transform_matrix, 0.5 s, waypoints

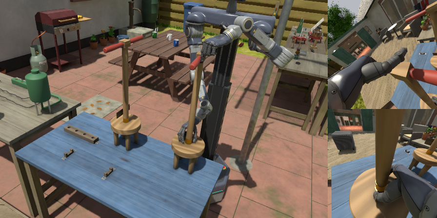R 563 -9 925, 48 26 -84, 57 -82 7, 55, tips 20 16 124, 23 84 126, 7 88 124, -10 40 61, -21 40 55. L 617 26 1449, 23 -20 -95, -73 61 -30, 0, tips 108 -46 67, 21 -53 125, 5 -40 64, -10 -38 59, -21 -38 55. Base. Camera 1722 293 1827, -80 -33 -51, -42 91 7
right matrix: 0.668 0.571 0.477 0.563 0.513 -0.818 0.259 -0.009 0.539 0.072 -0.840 0.925; gripper: 0.055; thumb: 0.020 0.016 0.124; index: 0.023 0.084 0.126; middle: 0.007 0.088 0.124; ring: -0.010 0.040 0.061; little: -0.021 0.040 0.055
left matrix: -0.646 -0.729 0.227 0.617 -0.763 0.614 -0.200 0.026 0.007 -0.303 -0.953 1.449; gripper: 0.000; thumb: 0.108 -0.046 0.067; index: 0.021 -0.053 0.125; middle: 0.005 -0.040 0.064; ring: -0.010 -0.038 0.059; little: -0.021 -0.038 0.055
base: 0.000 0.000 0.000

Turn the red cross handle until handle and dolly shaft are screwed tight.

right matrix: 0.675 0.570 0.468 0.561 0.515 -0.819 0.254 -0.011 0.528 0.070 -0.846 0.915; gripper: 0.070; thumb: 0.015 0.005 0.125; index: 0.023 0.091 0.126; middle: 0.006 0.090 0.125; ring: -0.010 0.041 0.060; little: -0.021 0.041 0.054
left matrix: -0.643 -0.728 0.236 0.552 -0.766 0.612 -0.199 -0.056 0.001 -0.308 -0.951 1.449; gripper: 0.001; thumb: 0.108 -0.046 0.068; index: 0.021 -0.055 0.126
